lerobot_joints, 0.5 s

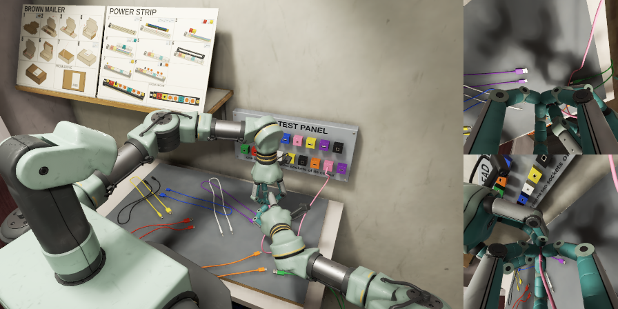R joints 71 41 -98 121 -2 -48 -79, 554 -15 130, 73 64 -24, -17 -16 -97, 6, tips 0 -10 133, 9 6 133, -10 6 133. L joints 98 7 -103 65 -102 97 -51, 569 -3 123, -7 -6 -100, 22 -97 5, 0, tips 0 8 132, 7 -4 132, -7 -5 132. Torso joints 326. Base. Camera -73 -357 799, 66 50 -56, 57 -82 -6
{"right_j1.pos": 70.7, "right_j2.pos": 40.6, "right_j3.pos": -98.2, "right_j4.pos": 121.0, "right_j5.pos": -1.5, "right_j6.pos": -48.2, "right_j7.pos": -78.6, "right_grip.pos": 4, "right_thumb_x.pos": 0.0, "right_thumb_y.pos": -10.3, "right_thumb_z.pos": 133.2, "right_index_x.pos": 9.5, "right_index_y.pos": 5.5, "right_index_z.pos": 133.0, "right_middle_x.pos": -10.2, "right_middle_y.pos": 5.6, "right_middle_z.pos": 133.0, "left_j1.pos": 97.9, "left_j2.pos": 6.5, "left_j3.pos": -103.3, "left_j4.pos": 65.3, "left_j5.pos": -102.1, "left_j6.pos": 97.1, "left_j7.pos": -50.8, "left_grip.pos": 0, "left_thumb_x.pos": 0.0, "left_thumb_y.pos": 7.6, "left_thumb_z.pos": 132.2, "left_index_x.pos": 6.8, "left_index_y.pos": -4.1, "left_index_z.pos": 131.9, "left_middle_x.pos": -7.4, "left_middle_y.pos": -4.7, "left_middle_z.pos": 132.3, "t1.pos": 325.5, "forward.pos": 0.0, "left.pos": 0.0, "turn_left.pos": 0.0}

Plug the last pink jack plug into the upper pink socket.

{"right_j1.pos": 70.7, "right_j2.pos": 40.7, "right_j3.pos": -98.2, "right_j4.pos": 121.0, "right_j5.pos": -1.5, "right_j6.pos": -48.2, "right_j7.pos": -78.5, "right_grip.pos": 0, "right_thumb_x.pos": 0.0, "right_thumb_y.pos": 4.3, "right_thumb_z.pos": 121.8, "right_index_x.pos": -9.4, "right_index_y.pos": -5.7, "right_index_z.pos": 115.9, "right_middle_x.pos": 8.8, "right_middle_y.pos": -5.4, "right_middle_z.pos": 115.7, "left_j1.pos": 97.9, "left_j2.pos": 6.5, "left_j3.pos": -103.3, "left_j4.pos": 65.3, "left_j5.pos": -102.1, "left_j6.pos": 97.1, "left_j7.pos": -50.8, "left_grip.pos": 0, "left_thumb_x.pos": 0.0, "left_thumb_y.pos": 4.5, "left_thumb_z.pos": 130.2, "left_index_x.pos": 2.3, "left_index_y.pos": -1.7, "left_index_z.pos": 129.2, "left_middle_x.pos": -3.4, "left_middle_y.pos": -1.8, "left_middle_z.pos": 129.3, "t1.pos": 325.5, "forward.pos": -0.1, "left.pos": 0.0, "turn_left.pos": 0.0}
